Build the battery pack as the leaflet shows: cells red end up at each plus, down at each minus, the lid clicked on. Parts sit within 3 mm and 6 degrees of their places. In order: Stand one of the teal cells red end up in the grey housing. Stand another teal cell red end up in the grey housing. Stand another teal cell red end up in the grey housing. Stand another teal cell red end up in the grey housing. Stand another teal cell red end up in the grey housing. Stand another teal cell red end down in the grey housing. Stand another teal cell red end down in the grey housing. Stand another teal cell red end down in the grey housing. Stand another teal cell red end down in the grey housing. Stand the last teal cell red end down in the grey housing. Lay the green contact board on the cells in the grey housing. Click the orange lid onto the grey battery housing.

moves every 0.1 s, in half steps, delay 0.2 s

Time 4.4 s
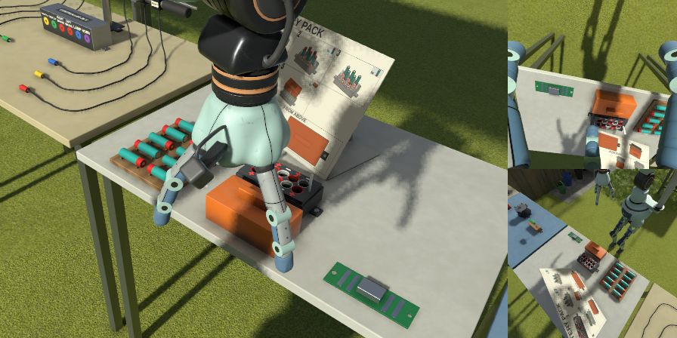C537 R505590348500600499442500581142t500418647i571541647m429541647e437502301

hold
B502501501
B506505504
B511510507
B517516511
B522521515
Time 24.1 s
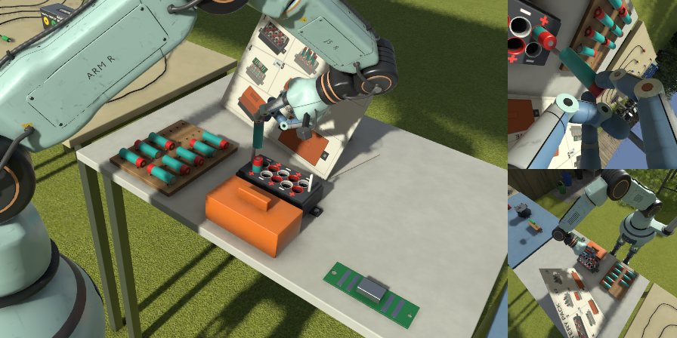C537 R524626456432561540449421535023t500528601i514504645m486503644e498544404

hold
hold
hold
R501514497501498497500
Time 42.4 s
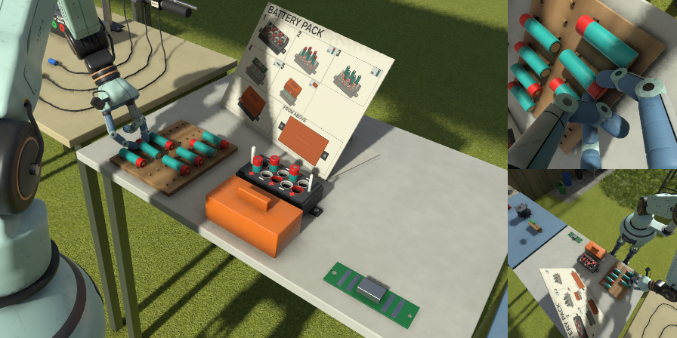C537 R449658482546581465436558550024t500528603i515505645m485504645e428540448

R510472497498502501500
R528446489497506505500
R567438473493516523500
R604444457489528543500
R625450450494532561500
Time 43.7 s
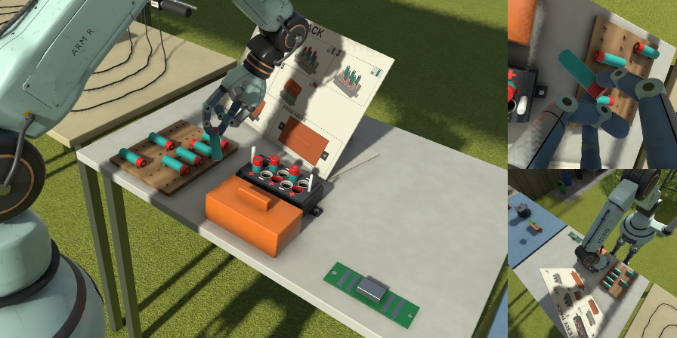C537 R500634459443582496443464573024t500528602i515505645m485504645e482532415

R608482445576524508500
R588498453556520499500
R563512468534514496500
R531512486516508497500
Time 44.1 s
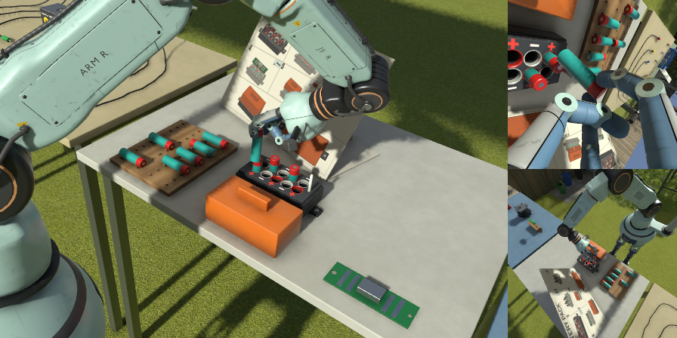C537 R522630449438562548460422549024t500528602i515505645m485504645e496538398

hold
R499500503
hold
R500502500499498498500
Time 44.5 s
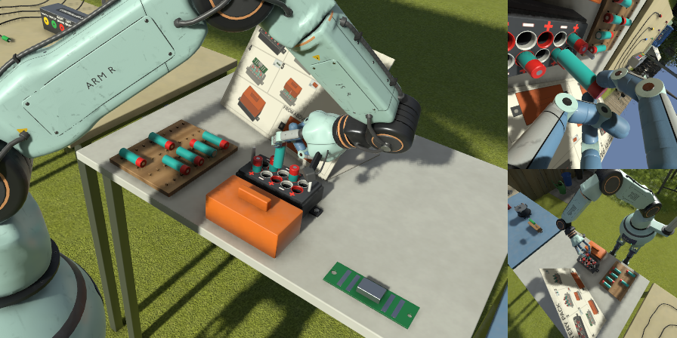C537 R528631446442557558461418542024t500528602i515505645m485504645e499540396

R497514499500496494500
R496526499501494491500
R496530501
R500530500
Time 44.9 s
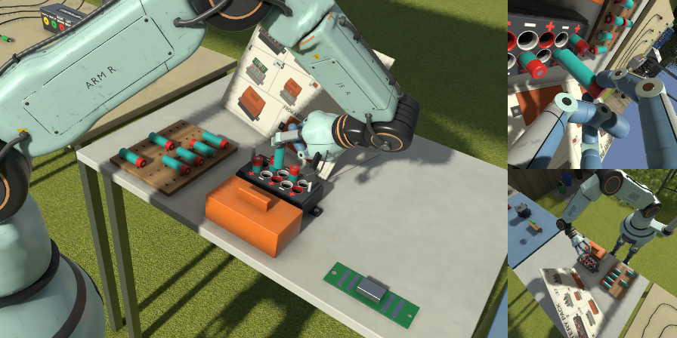C537 R528633446442559556458419541024t500528603i515505645m485504645e499541397

R500526500499500498500
R500520500
R500516500
R500518500
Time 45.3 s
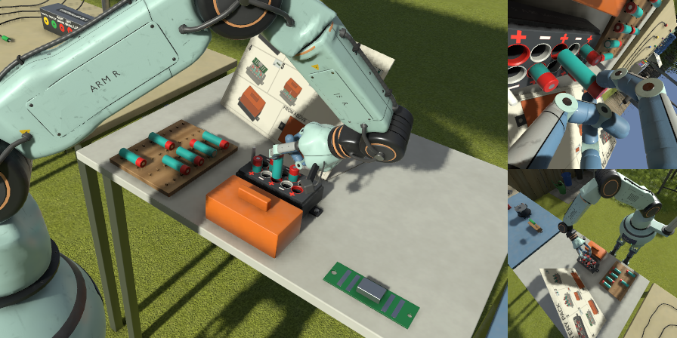C537 R528639446443560556456420540024t500528602i515505645m485504645e501544397

R500524500
R500528500
R500530500
R500528500
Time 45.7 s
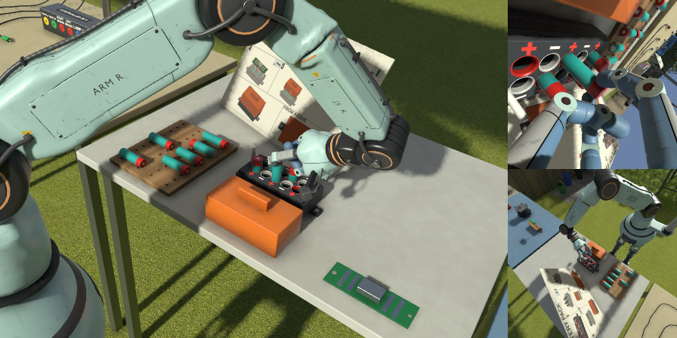C537 R528644446443560556455420540024t500528602i515505645m485504645e503547398

R500520500
R500512500
hold
hold
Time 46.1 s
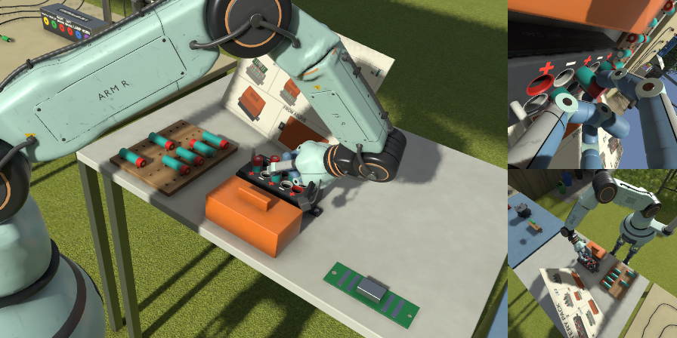C537 R528649446443560556455420540024t500528602i515505645m485504645e504550398

R500500500
hold
Ri501502499m499503498
Ri507504499m493504499
Rm493504499
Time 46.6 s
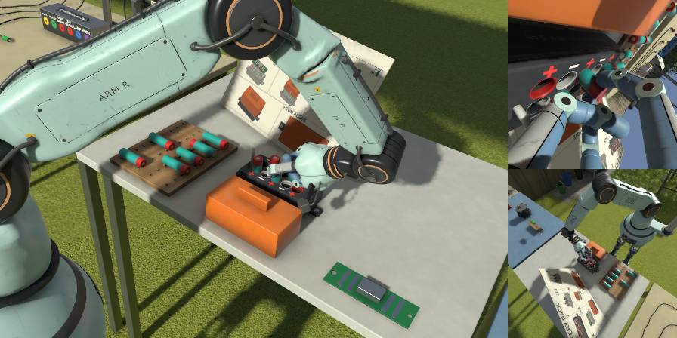C537 R528650446443560556455420540025t500528603i516505645m484504645e504550398

Rt500500499i507504498m493504498
Ri504504501m495504501
Rt500500501i500502502m500503502
Rt500500501i497501503m503502503
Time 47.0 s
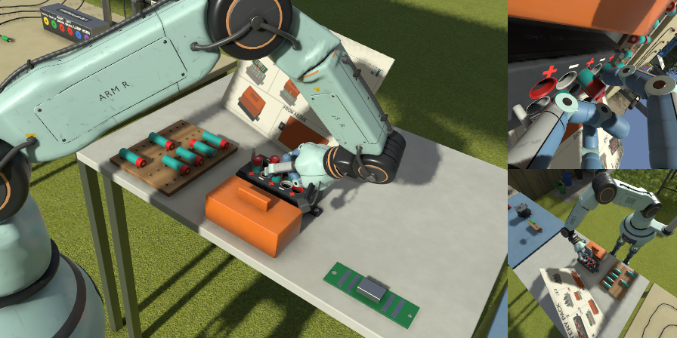C537 R528650446443560556455420540036t500528602i523510643m477509643e504550398

Ri497500502m503501502
Rm503500502
hold
hold
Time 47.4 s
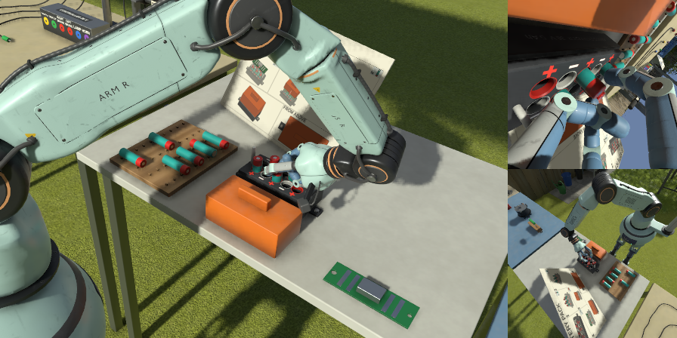C537 R528650446443560556455420540034t500528603i521511646m479511646e504550398

R493472504497498499500
R482444516489494497500
R454444542464482492500
R429458567439474486500
R421472575427476475500
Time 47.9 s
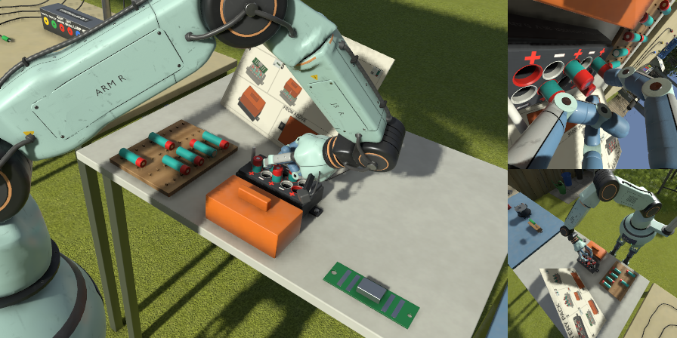C537 R525642449442565549453424544033t500528603i521511646m480511647e497541403

R422484573425478463500
R422492566432484450500
R424498564442488441500
R421502563454490433500
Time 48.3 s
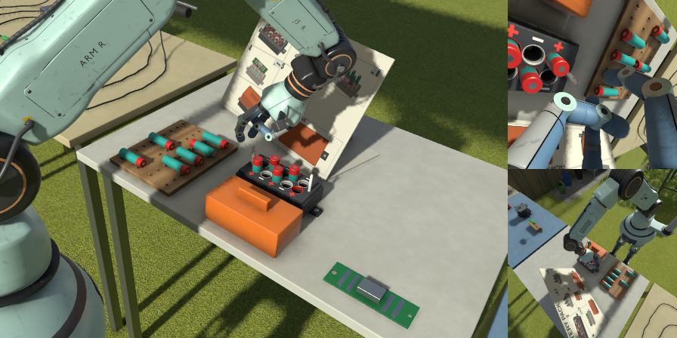C537 R509638463456590497430468564033t500528603i521511646m480511647e477533420

R418506566466488427500
R413516569482484424500
R414532567494482428500
R435548548498486448500
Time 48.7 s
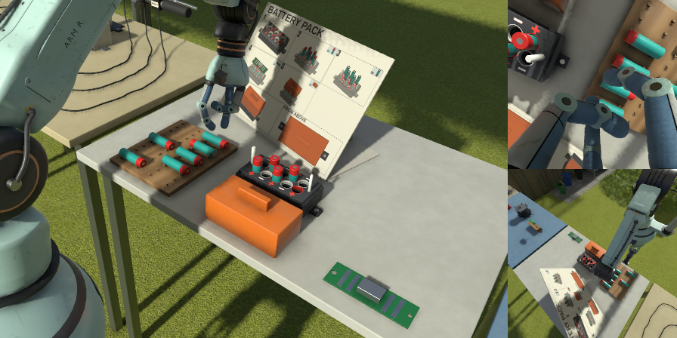C537 R493639476507594466424527559033t500528603i520511646m480511647e455531434

R463554528501490468500
R487536512502496485500
R497512503
hold
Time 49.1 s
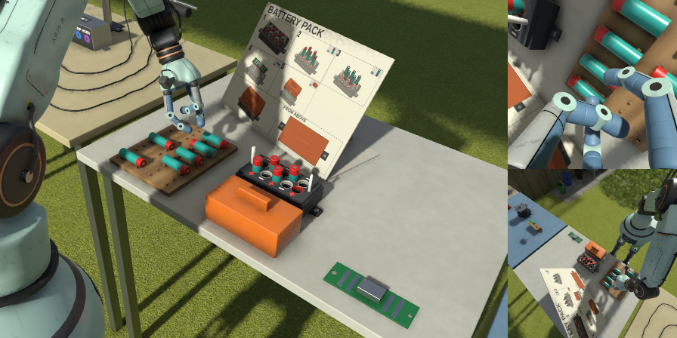C537 R482647485540585467432552551033t500528603i520511646m480511647e445536442

hold
hold
hold
R501500497
hold
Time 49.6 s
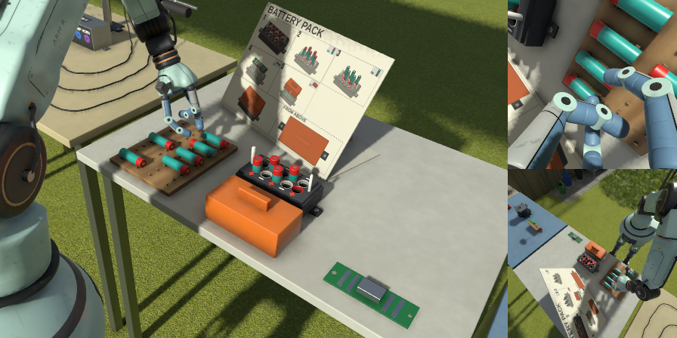C537 R481649486542585468433553552033t500528603i520511646m480511647e445537443

hold
hold
R499514503
R499530503500498500500
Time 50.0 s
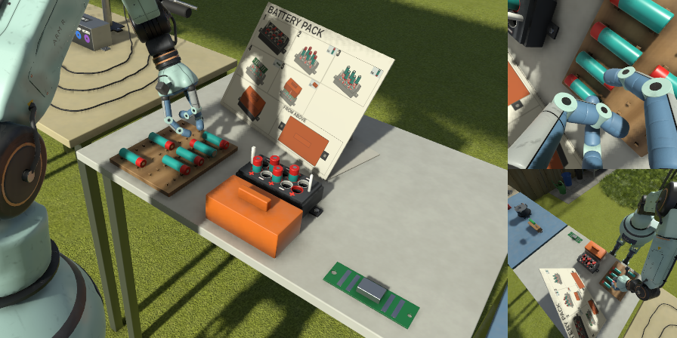C537 R481649485542585468433553552033t500528603i520511646m480511647e445537443

R498534501
R500530500
R500524500
R500516500
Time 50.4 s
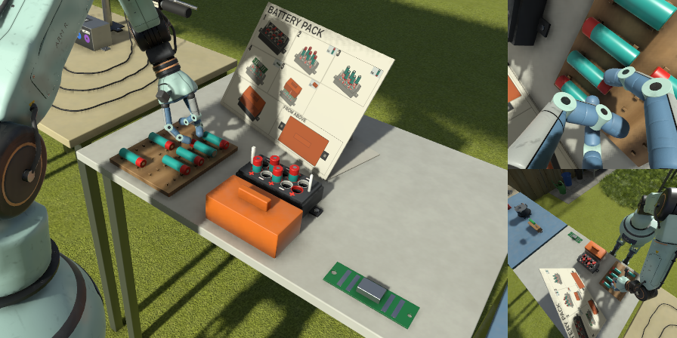C537 R481655486542585468432553551033t500528603i520511646m480511647e445540445

R500508500
hold
hold
hold
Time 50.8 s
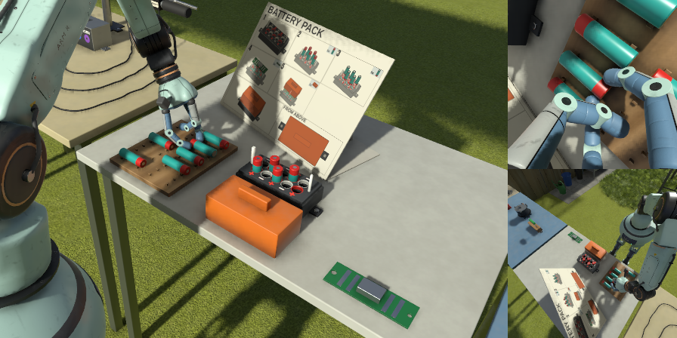C537 R481658486542585468432553551033t500528603i520511646m480511647e445542446

Ri491496500m511494498
Ri484492492m516491492
Ri484492492m516491492
Ri484492491m516492491
Ri483495490m517495490
Ri482498491m518497491
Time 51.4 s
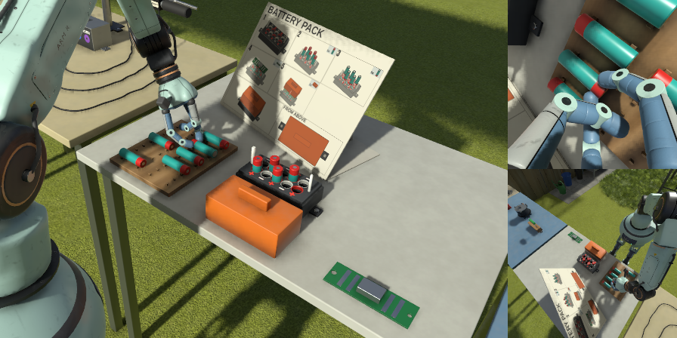C537 R481658486542585468432553551023t500528603i515505644m486504644e445542446

Rm518499491
Rt500500499
hold
hold
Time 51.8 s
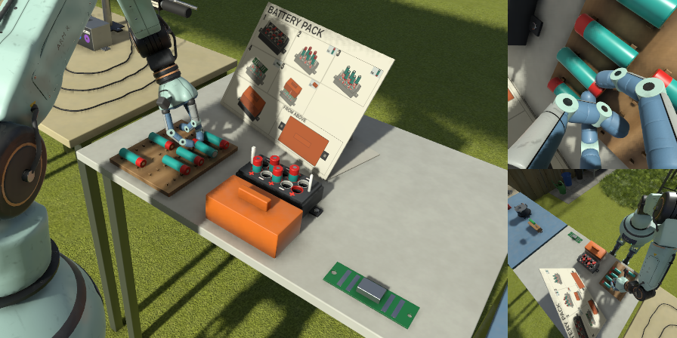C537 R481658486542585468432553551023t500528603i515504644m486503644e445542446

R501470497
R510438493499502503500
R535418472497510518500
R565416452492520536500
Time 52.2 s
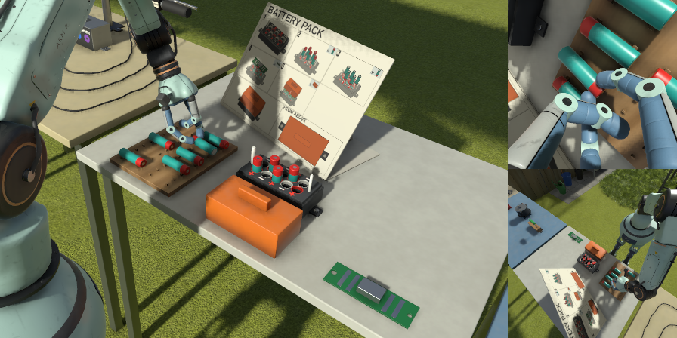C537 R482653485542585468432553551023t500528602i515505644m486502644e445540445

R589430436495524556500
R599450429499524570500
R597464428511520576500
R591474429526516576500
